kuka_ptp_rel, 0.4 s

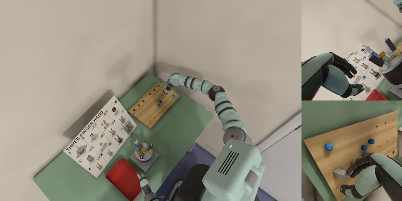R joints 57 67 -66 54 111 -56 -90, 575 -538 877, 42 -57 -70, 11 80 -59, 26, tips 13 20 104, 20 58 105, 5 59 105. L joints 44 61 -85 140 -21 -77 119, 376 96 956, 62 -32 -71, -64 32 -70, 24, tips 13 -21 104, 18 -58 105, 4 -58 105. Torso joints 284. Base. Camera 196 250 2086, 30 -44 -85, -84 -54 -1

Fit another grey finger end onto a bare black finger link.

R: PTP_REL {A1 -0.47, A2 -1.26, A3 0.37, A4 -1.95, A5 0.18, A6 0.42, A7 -1.47}
R: GRIP(40.2)
R: SET_index({index_x -1.4, index_y 0.1, index_z -0.3})
R: SET_middle({middle_x 1.0, middle_y 0.3, middle_z -0.2})
L: PTP_REL {A1 0.10, A2 -0.13, A3 0.04, A4 -0.11, A5 0.19, A6 0.00, A7 -0.08}
L: GRIP(24.1)
